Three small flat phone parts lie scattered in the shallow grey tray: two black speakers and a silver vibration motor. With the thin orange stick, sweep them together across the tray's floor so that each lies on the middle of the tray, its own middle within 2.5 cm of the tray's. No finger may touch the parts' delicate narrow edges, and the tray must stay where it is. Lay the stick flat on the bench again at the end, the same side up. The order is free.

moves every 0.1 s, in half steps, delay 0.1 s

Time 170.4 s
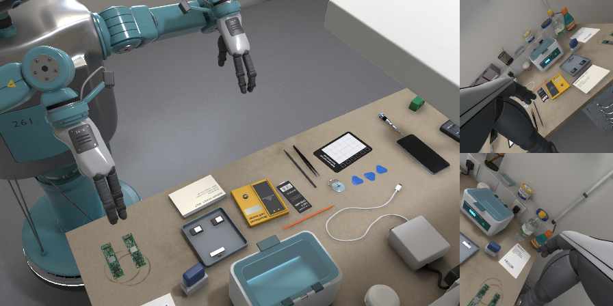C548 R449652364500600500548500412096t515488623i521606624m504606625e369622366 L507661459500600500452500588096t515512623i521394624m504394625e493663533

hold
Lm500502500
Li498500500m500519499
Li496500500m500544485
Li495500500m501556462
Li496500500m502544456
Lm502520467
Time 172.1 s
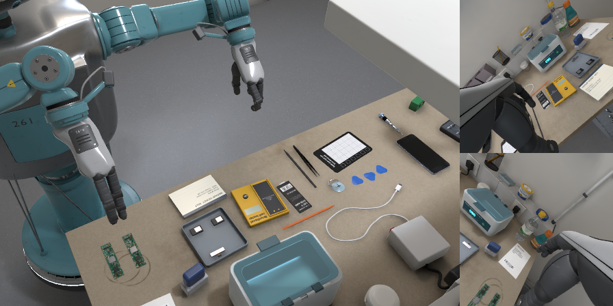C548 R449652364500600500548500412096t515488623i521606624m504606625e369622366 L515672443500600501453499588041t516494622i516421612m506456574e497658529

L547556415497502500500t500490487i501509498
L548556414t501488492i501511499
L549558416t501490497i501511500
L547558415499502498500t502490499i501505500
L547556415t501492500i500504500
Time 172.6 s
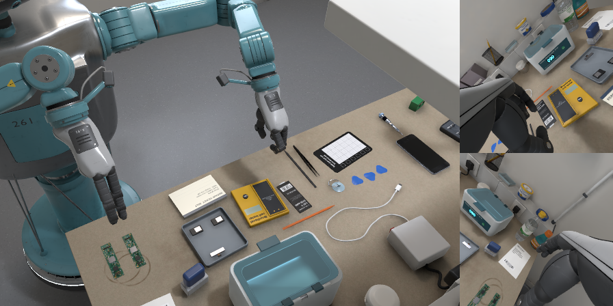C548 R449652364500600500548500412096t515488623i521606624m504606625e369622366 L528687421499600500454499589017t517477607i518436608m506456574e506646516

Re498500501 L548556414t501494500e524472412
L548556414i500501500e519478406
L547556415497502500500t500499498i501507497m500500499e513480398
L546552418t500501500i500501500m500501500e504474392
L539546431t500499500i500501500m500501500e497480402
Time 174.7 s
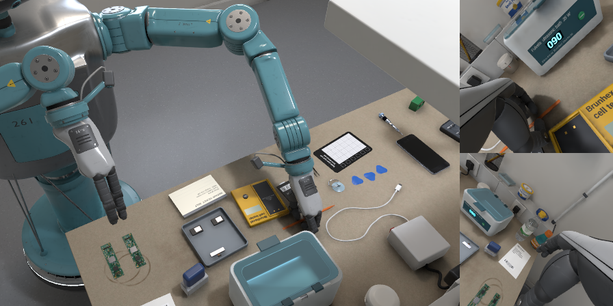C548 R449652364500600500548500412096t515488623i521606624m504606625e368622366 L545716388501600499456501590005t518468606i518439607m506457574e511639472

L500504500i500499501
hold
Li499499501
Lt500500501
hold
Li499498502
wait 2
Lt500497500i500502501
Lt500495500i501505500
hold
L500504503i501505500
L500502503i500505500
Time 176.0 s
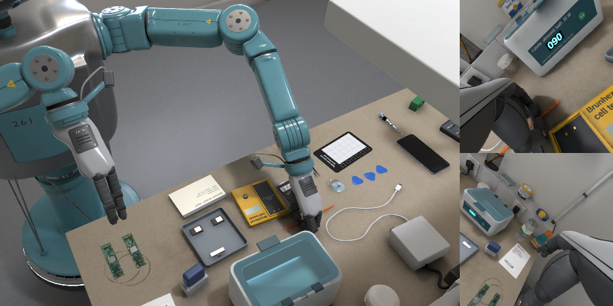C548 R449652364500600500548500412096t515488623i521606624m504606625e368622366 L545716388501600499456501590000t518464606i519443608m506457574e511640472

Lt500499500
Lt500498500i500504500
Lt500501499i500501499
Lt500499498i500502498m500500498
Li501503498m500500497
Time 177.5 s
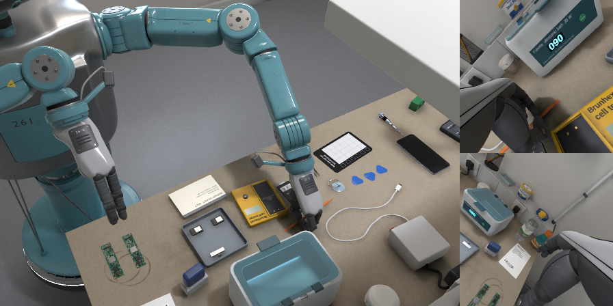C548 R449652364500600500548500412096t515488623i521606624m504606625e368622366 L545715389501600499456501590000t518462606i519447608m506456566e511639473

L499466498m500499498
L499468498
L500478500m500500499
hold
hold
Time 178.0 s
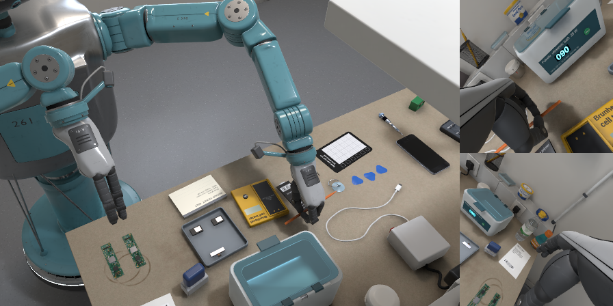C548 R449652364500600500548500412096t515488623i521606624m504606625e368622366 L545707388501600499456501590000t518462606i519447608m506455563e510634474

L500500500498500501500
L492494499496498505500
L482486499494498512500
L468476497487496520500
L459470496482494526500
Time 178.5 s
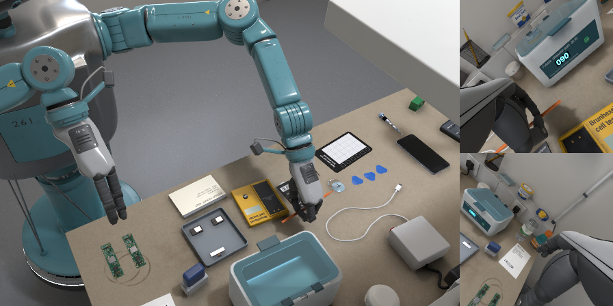C548 R449652364500600500548500412096t515488623i521606624m504606625e368622366 L542705388494600496454501589000t518462606i519447608m506455563e511634475

L455468496482492529500
L452470496483492530500
L449474496481494532500
L449478496481494532500
L449480496481494532500
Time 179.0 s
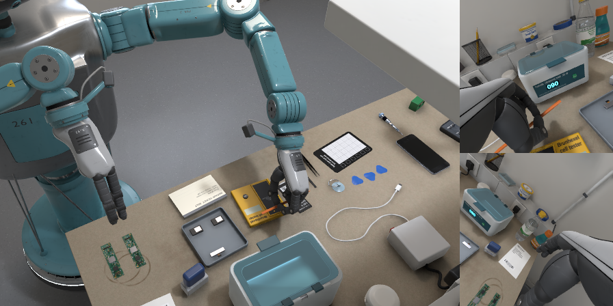C548 R449652364500600500548500412096t515488623i521606624m504606625e368622366 L529697386469592478448503585000t518462606i519447608m506455563e511635484

L446482495481494532500
L436484495482494529500
L427486492482494529500
L413488490483494528500
L406494488485494524500
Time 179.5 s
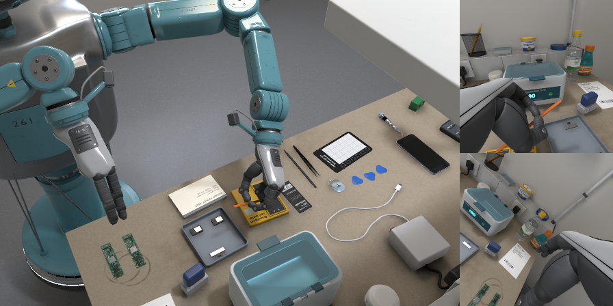C548 R449652364500600500548500412096t515488623i521606624m504606625e368622366 L511692384448575461442502581000t518462606i519447608m506455563e511638491

L417498489489496518500
L433502490492498513500
L444506492494500512500
L451504494494498512500t501481487i504518485
L455506496494496512500
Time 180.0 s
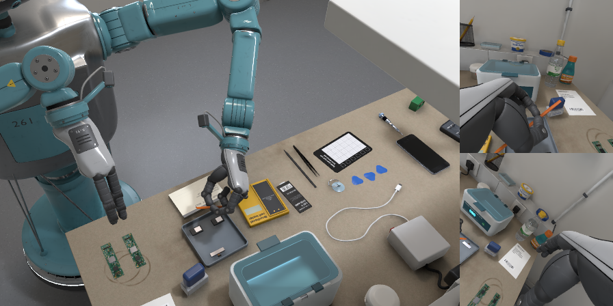C548 R449652364500600500548500412096t515488623i521606624m504606625e369622366 L491692381438563453440501580000t518462606i519447608m506455563e510628486

L462506496496496508500
L478506497498498504500
hold
L498502501
hold
hold
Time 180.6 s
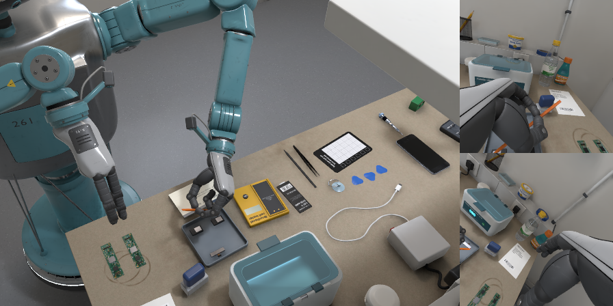C548 R449652364500600500548500412096t515488623i521606624m504606625e368622366 L484693380437559450438500578000t518462606i519447608m506455563e507619477

L500506503
L498514507
L498518507
L498518501
L500514500
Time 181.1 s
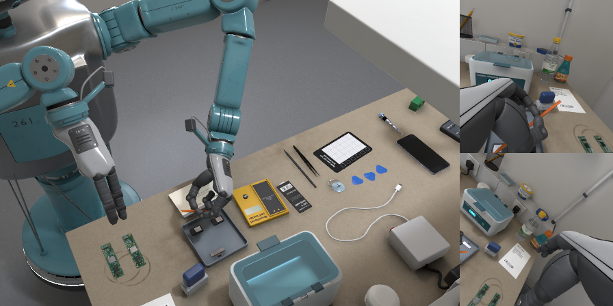C548 R449652364500600500548500412096t515488623i521606624m504606625e368622366 L484696381437559450438500578000t518462606i519447608m506455563e507620476

L500510500
L500504497
L500502493
L498500487
L497500482
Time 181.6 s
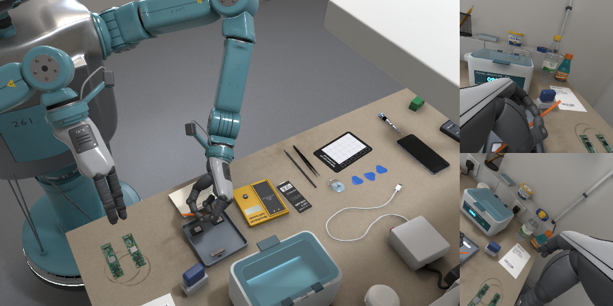C548 R449652364500600500548500412096t515488623i521606624m504606625e368622366 L484697380437559450438500578000t518462606i519447608m506455563e507621475

L498500481
L498500481
L498500481
L497500480
L497500480
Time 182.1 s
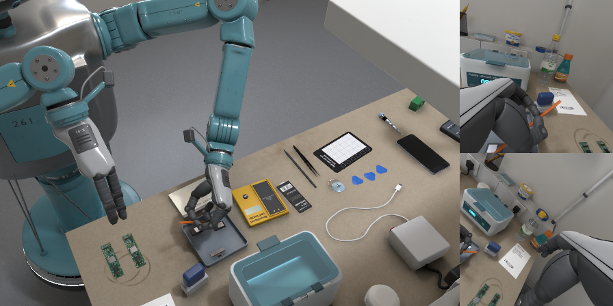C548 R449652364500600500548500412096t515488623i521606624m504606625e368622366 L483697375437559450438500578000t518462606i519447608m506455563e506621470

L498500481
L499500486
L500500490
L500496497
L500492503
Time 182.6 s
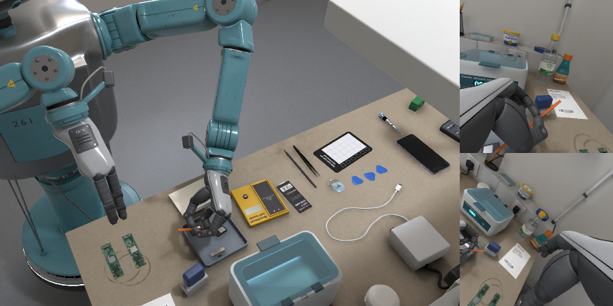C548 R449652364500600500548500412096t515488623i521606624m504606625e368622366 L483697371437559450438500578000t518462606i519447608m506455563e505622466

L498486504
L488482501
L464484499e489482488
L442490499e483476478
L430496500e480482467
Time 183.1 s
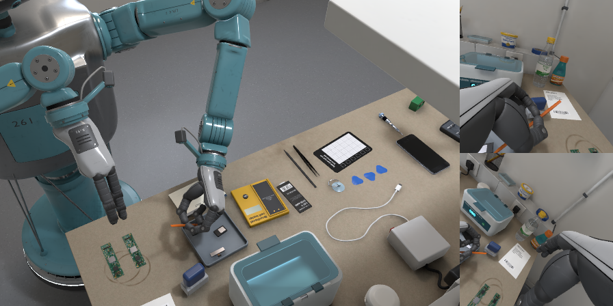C548 R449652364500600500548500412096t515488623i521606624m504606625e368622366 L478694371437559450438500578000t518462606i519447608m506455563e504618466

L433500500t501481488i504519484e483490468
L457498500
hold
hold
hold
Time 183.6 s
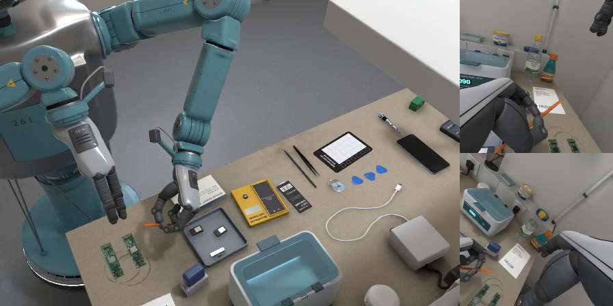C548 R449652364500600500548500412096t515488623i521606624m504606625e368622366 L467693371437559450438500578000t518462606i519447608m506455563e500614459

L498512501
L497522502e510528497
L498520501e514526505
L500512500
L502504499
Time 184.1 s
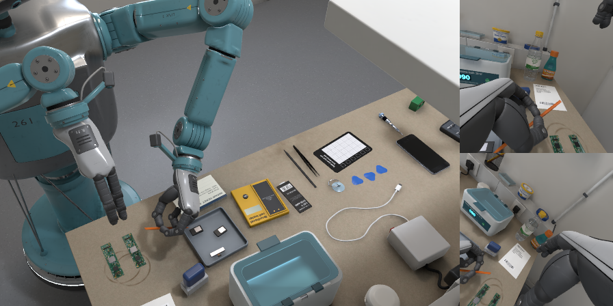C548 R449652364500600500548500412096t515488623i521606624m504606625e368622366 L466697372437559450438500578000t518462606i519447608m506455563e502618460

L506502498
L514502495
L518500491
L520500490
L521500492
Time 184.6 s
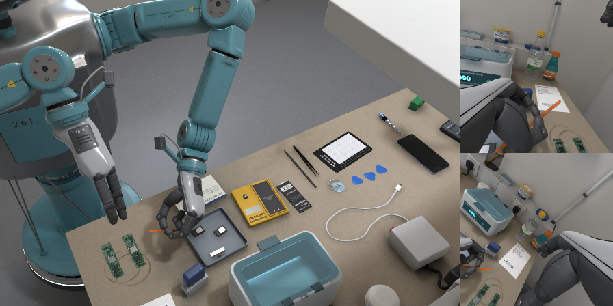C548 R449652364500600500548500412096t515488623i521606624m504606625e369622366 L469697370437559450438500578000t518462606i519447608m506455563e503620460

L521500492
L521500492
L520500490
L520500490
L515500494
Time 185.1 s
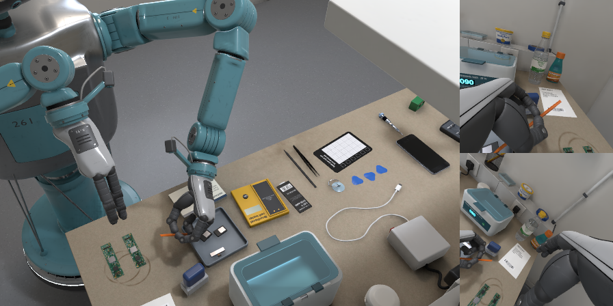C548 R449652364500600500548500412096t515488623i521606624m504606625e369622366 L475697368437559450438500579000t518462606i519447608m506455563e505623462

L510500497
L504496499
L497492500
L498486497
L503482490
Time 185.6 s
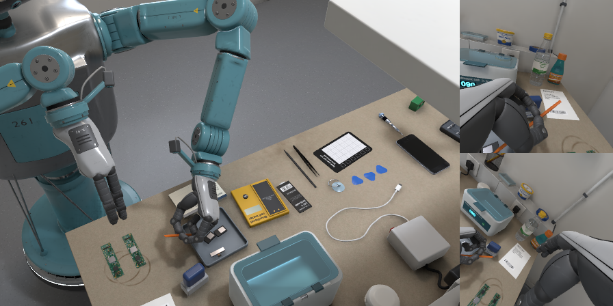C548 R449652364500600500548500412096t515488623i521606624m504606625e369622366 L476696367437559450438500578000t518462606i519447608m506455563e505624463

L512484469
L519490446
L524498435
L523500440
L515500464
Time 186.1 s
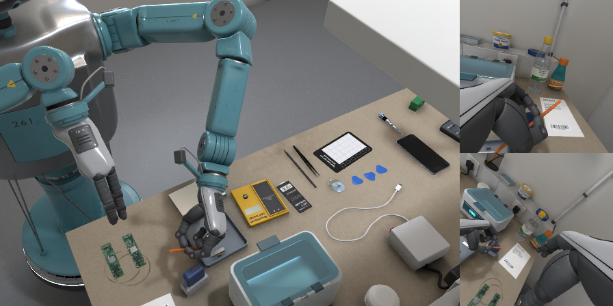C548 R449652364500600500548500412096t515488623i521606624m504606625e369622366 L480693355436559450438500579000t518462606i519447608m506455563e505626459

hold
hold
hold
L500512500
L502522499t501482489
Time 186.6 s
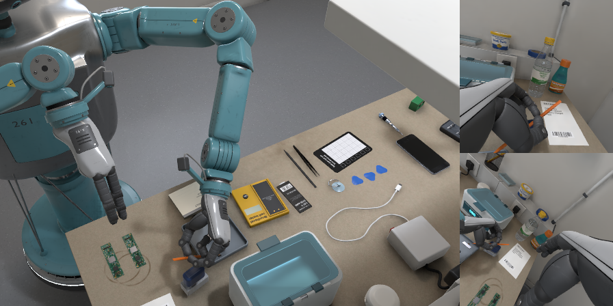C548 R449652364500600500548500412096t515488623i521606624m504606625e369622366 L482694352437559450438500578000t518462606i519447608m506455563e505629457

L502520499
L502512499
L500504503
L499500506
L500500513
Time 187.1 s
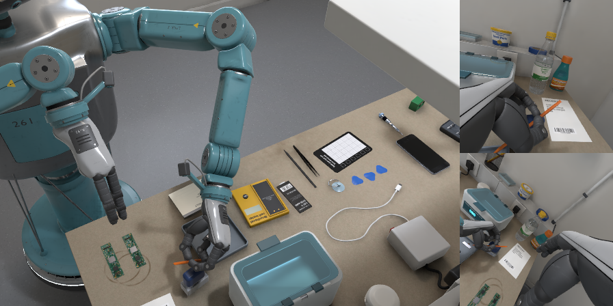C548 R449652364500600500548500412096t515488623i521606624m504606625e369622366 L482697353437559450438500578000t518462606i519447608m506455563e505632456

L499500518
L498500521
L498500521
L497500522
L497500520
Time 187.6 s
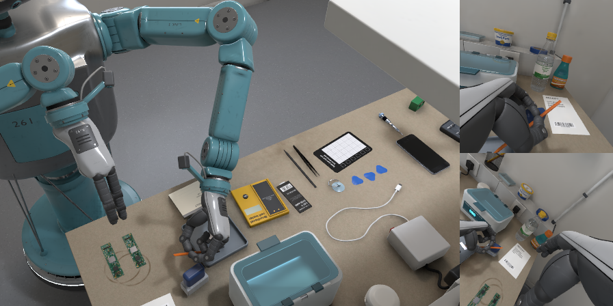C548 R449652364500600500548500412096t515488623i521606624m504606625e369622366 L481697358437559450438500578000t518462606i519447608m506455563e506630459

L499500516
L498500511
L500496503
L500490497
L501480494
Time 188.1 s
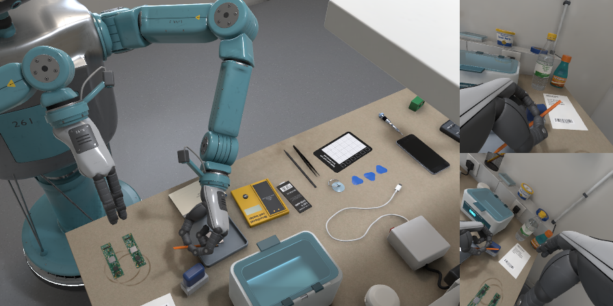C548 R449652364500600500548500412096t515488623i521606624m504606625e369622366 L481697360437559450438500578000t518462606i519447608m506455563e506628461

L501472494
L499480496i504519483
hold
hold
hold
L516498511502502496500
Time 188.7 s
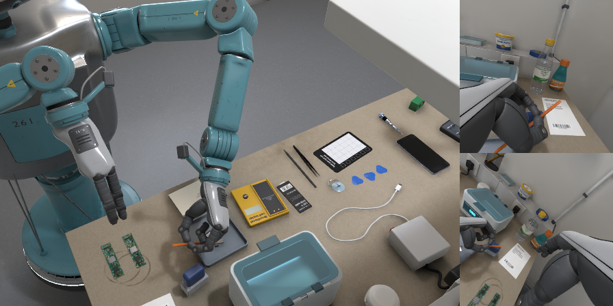C548 R449652364500600500548500412096t515488623i521606624m504606625e369622366 L481692359437559450438500578000t518462606i519447608m506455563e505626462

L537496522506502491500
L561494535511504484500
L576492545516506478500
L584494549520506473500
L587498550518506471500
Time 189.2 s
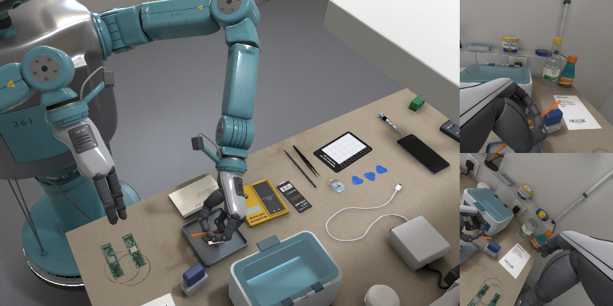C548 R449652364500600500548500412096t515488623i521606624m504606625e368622366 L493692367442569456440501580000t518462606i519447608m506455563e508626471

L585502544520506470500
L583506541521506472500
L583510538518506474500
L586518535516506475500
L587532530516506475500
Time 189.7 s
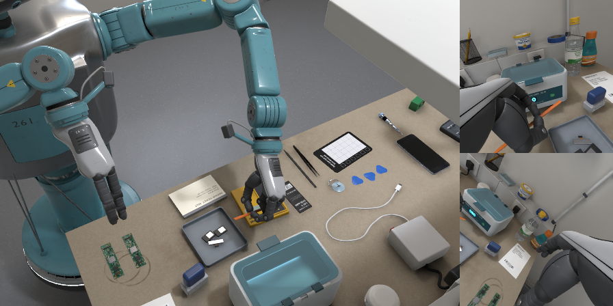C548 R449652364500600500548500412096t515488623i521606624m504606625e369622366 L517693379461588473445501584000t518462606i519447608m506455563e509627479

L587544523518506474500
L584554515518506474500
L578558507518506474500
L561554505515504476500
L542544503510502483500
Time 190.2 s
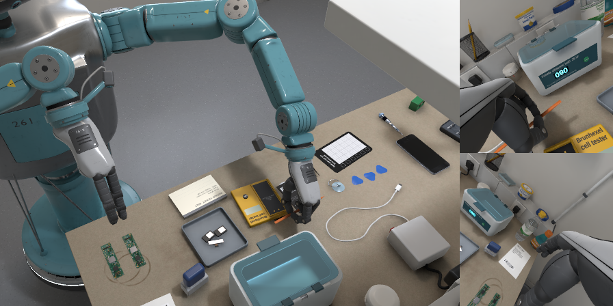C548 R449652364500600500548500412096t515488623i521606624m504606625e368622366 L540706385481598490451499587000t518462606i519447608m506455563e510634473

L523536500506500491500
L509532498502500496500
L502522499
L500514500
L500506500
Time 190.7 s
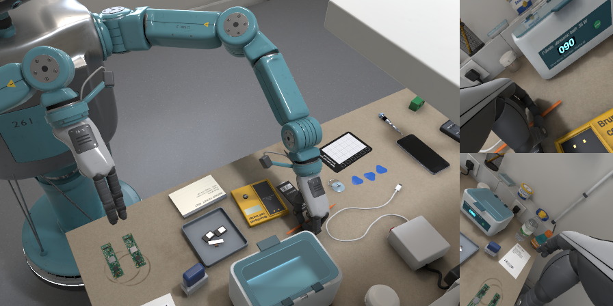C548 R449652364500600500548500412096t515488623i521606624m504606625e369622366 L546715386489599495451499587000t518462606i519447608m506455563e510638468

hold
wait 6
Lt501485492i504517486
Lt500493497i501508495
Lt500501500i500499500
hold
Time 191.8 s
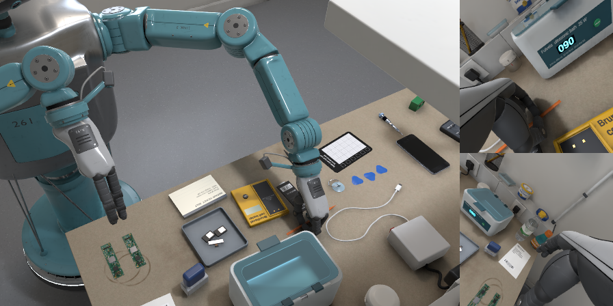C548 R449652364500600500548500412096t515488623i521606624m504606625e369622366 L546716386490599495451499587000t517462607i519447608m506455563e510639468

Lt500502500i500498500
Lt500503500i500497500
Lt500506501i499494500m500500501
Lt500507501i499491500m500501505
Lt501507501i499492500m500502507
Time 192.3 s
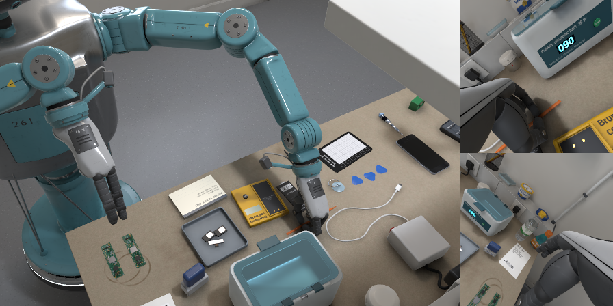C548 R449652364500600500548500412096t515488623i521606624m504606625e369622366 L547716386490599495451499587000t517465606i519444608m506455563e510639468

Lt500505500m500502508
Lt500502500i499500500m500500507
L500490500t500498499i500503499
L500474500t501493498i501506498m500499501
L497462502t500498501i500501501
